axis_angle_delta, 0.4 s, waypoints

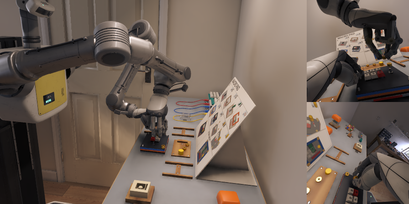R 583 -48 82, 0 0 -100, -19 -98 0, 6, tips 16 38 134, 26 61 136, 6 60 135, -11 47 60. L 575 48 36, 57 -29 -77, -82 -21 -53, 0, tips 19 -52 129, 25 -62 135, 7 -64 135, -11 -45 64. Base. Camera 708 -917 481, -16 94 -30, 98 18 2

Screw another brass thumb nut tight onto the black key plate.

right position: -4.9 -1.6 -0.2; rotation: 0.01 0.02 1.00 16.4; gripper: 0.0; thumb: 0.1 1.3 -0.4; index: -0.2 -0.9 -0.3; middle: 0.1 -0.3 -0.1; ring: 0.0 0.0 0.0
left position: 0.0 0.0 -0.8; rotation: 0.10 0.99 -0.14 0.9; thumb: -0.3 0.8 0.3; index: -0.1 0.3 -0.1; middle: 0.0 0.4 -0.1; ring: 0.0 0.0 0.0
base: 0.0 0.0 0.0
